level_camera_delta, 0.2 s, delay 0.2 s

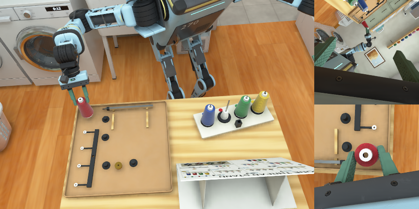R -375 878 621, 12 87 -48, -97 -1 -25, 41. L 541 691 644, -91 38 -15, -19 -73 -65, 110. Base. Camera 1008, -5 83 56, 100 6 0

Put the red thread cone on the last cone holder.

R515495498500500500490 L500500500 B500500500
